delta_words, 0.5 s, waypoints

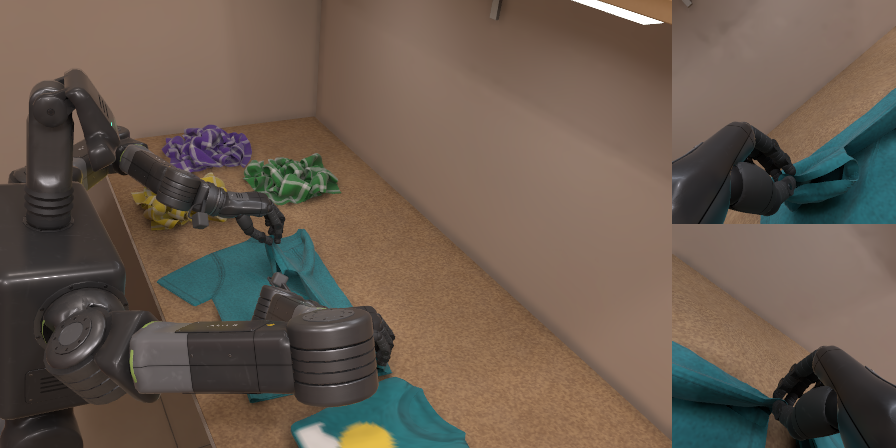R 111 794 879, 39 91 13, 87 -41 29, 0, tips 16 44 122, 21 57 125, 4 57 124, -12 53 122, -28 55 109. L -89 760 1170, 42 90 13, -86 44 -26, 0, tips 16 -44 122, 22 -57 125, 4 -56 124, -12 -52 121, -28 -55 109. Base. Camera 844, 3 52 85, 100 -6 0

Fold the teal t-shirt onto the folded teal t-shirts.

R left 14 down 20 near 5 tipaway 1 tipright 3 open 1t501507497i500492497m500500500r500500500l500500500 L left 19 down 49 near 6 tipaway 1 cw 4 tipright 3t501493497i499508497m500501499r500499500l500500500 B500500500
